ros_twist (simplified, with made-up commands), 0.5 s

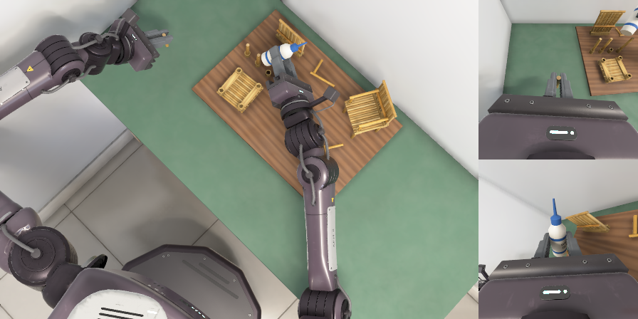R 686 121 118, 68 71 -18, 35 -53 -77, 31. L 587 365 98, 72 -26 -65, -34 -94 0, 7. Base. Camera 234 -62 1330, 17 10 -98, 55 -84 0

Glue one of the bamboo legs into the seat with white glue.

right_twist: {linear: {x: -0.093, y: 0.021, z: 0.022}, angular: {x: 1.07, y: 1.37, z: 0.05}}
right_gripper: {position: 0.027}
left_twist: {linear: {x: 0.000, y: 0.000, z: 0.000}, angular: {x: 0.00, y: 0.00, z: 0.00}}
left_gripper: {position: 0.000}
cmd_vel: {linear: {x: 0.000, y: 0.000}, angular: {z: 0.000}}
